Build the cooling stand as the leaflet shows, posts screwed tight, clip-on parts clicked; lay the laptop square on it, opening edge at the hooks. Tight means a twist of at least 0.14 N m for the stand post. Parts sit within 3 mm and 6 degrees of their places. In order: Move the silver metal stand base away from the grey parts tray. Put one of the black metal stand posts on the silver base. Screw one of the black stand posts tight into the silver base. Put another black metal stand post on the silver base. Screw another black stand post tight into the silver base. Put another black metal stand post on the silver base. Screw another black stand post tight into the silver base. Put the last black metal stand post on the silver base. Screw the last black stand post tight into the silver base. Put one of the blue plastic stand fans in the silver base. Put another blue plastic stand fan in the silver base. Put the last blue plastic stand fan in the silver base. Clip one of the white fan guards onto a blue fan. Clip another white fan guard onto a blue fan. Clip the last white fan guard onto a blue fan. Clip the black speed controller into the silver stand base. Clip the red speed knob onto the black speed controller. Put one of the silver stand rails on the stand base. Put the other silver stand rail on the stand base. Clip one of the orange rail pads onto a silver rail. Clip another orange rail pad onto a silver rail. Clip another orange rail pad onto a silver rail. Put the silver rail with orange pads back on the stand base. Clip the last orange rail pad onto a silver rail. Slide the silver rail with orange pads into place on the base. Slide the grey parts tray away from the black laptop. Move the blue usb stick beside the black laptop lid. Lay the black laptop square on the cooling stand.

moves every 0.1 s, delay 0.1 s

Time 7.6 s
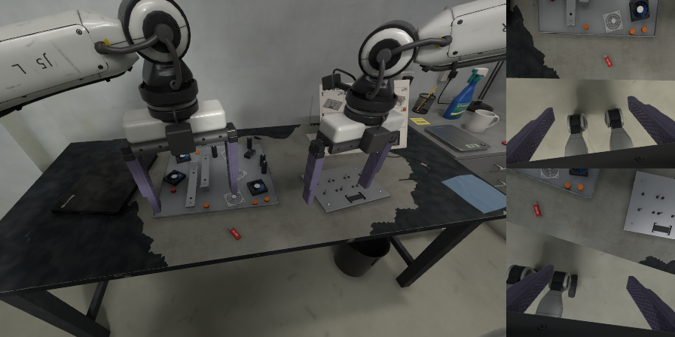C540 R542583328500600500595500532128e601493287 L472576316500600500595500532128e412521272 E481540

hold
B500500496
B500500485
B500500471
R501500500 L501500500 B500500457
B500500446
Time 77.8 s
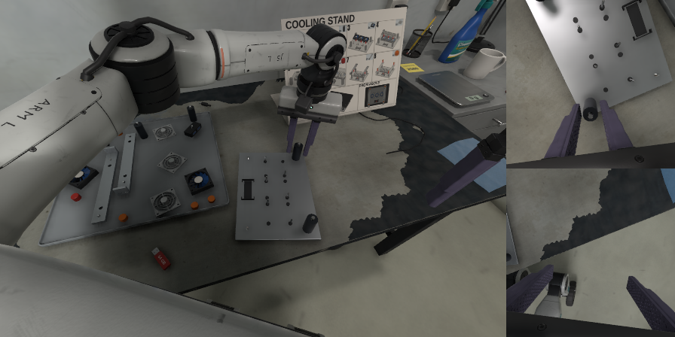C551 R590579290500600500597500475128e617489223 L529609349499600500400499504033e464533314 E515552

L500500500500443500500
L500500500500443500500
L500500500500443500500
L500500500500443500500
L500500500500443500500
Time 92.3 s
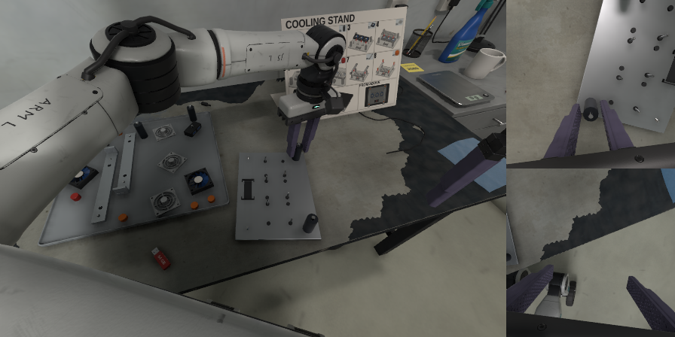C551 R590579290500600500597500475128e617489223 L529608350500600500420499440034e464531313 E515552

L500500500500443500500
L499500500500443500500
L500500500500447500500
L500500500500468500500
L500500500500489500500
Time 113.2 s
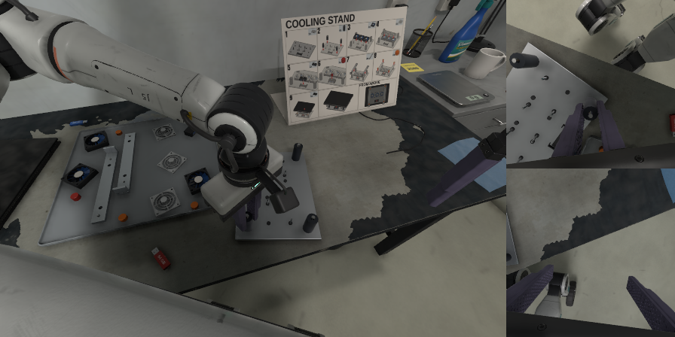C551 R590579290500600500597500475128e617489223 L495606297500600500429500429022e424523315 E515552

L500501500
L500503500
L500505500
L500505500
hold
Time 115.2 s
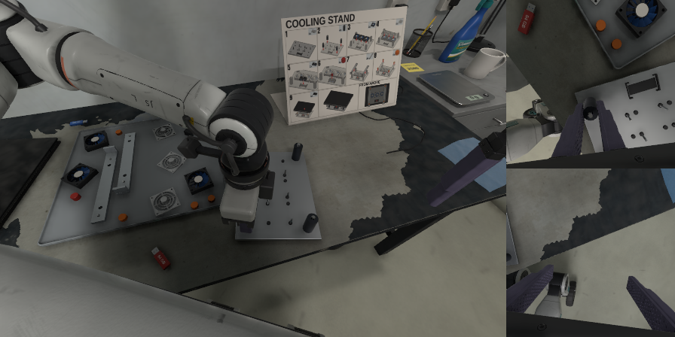C551 R590579290500600500597500475128e617489223 L495608297500600500536500593022e424526316 E515552

L500502500500556500500
L500502500500557500500
L500502500500557500500e501500500
L500502500500556500500
L500502500500556500500
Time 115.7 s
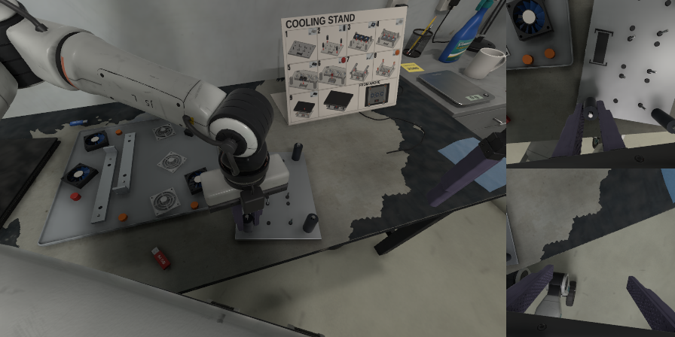C551 R590579290500600500597500475128e617489223 L495608296500600500599500513022e424526316 E515552

L500502500500556500500
L500502500500557500500
L500502500500557500500e501499500
L500502500500556500500
L500502501500556500500
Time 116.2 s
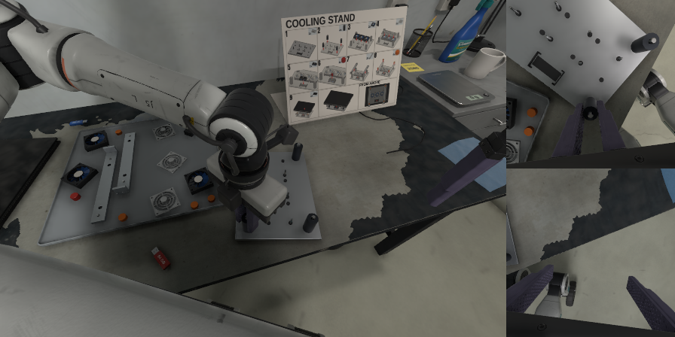C551 R590579290500600500597500475128e617489223 L495608297500600500558500419022e424526316 E515552

L500502501500556500500
L500502501500553500500
L500502500500533500500
L500502500500511500500
Le500497500
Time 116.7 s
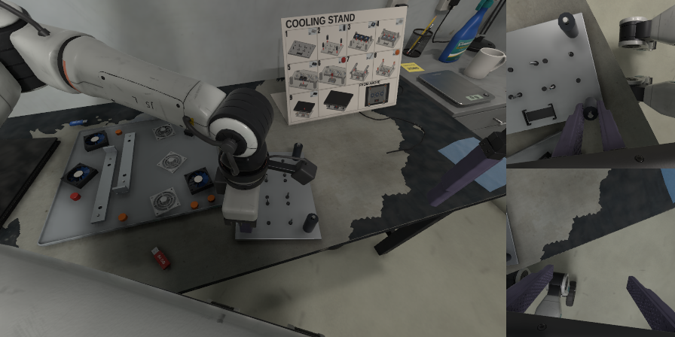C551 R590579290500600500597500475128e617489223 L495608297500600500490500400022e424528316 E515552

hold
hold
L500502500500500500512
hold
hold
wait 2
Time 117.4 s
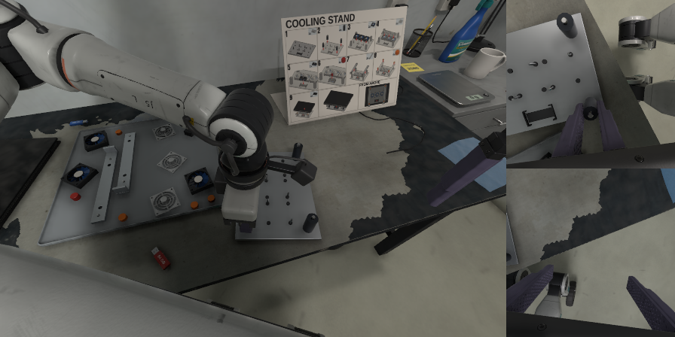C551 R590579290500600500597500475128e617489223 L495608297500600500490500400034e424527316 E515552

hold
L500500500500496500500
L500500500500476500500
L500500500500454500500
L500500500500444500500
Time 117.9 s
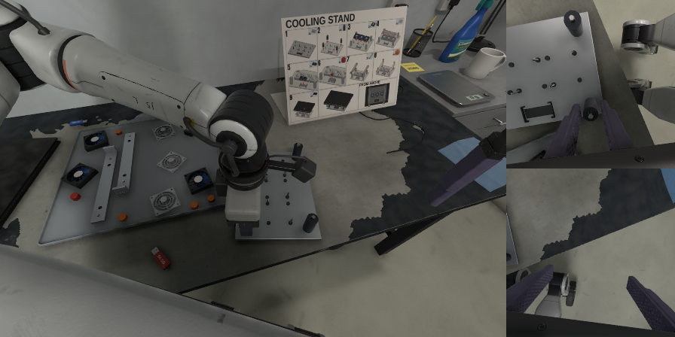C551 R590579290500600500597500475128e616489223 L495608297500600500516500401034e424527316 E515552

L500500500500443500500e499498500
L500500500500443500500
L501500499500443500500
L501500499500443500500e501498500
L500500500500442500500
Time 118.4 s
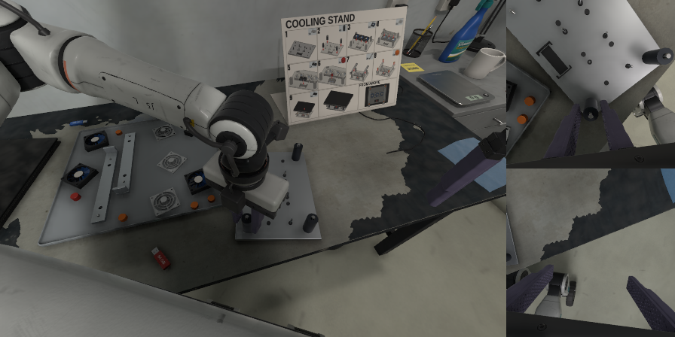C551 R590579290500600500597500475128e617489223 L495608296500600500595500470034e424527316 E515552

L500500500500442500500
L500500500500443500500e499498500
L500500500500443500500
L500500500500443500500
L501500501500443500500
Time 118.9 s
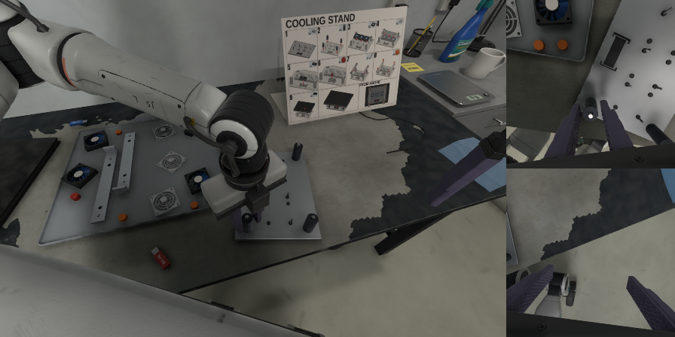C551 R590579290500600500597500475128e616489223 L495608296500600500569500572034e424526316 E515552

L501500501500443500500e500497500
L500500500500443500500
L500499500501443500500
L500500500501442500500
L500500500500442500500e499497500
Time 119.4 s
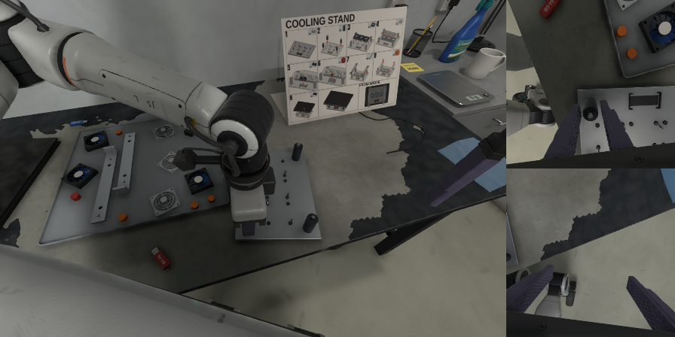C551 R590579290500600500597500475128e617489223 L495608297500600500467500594034e424526316 E515552

L500500501500443500500
L500500501500443500500
L500500500500443500500
L499499500501443500500e502495499
L499500500501443500500
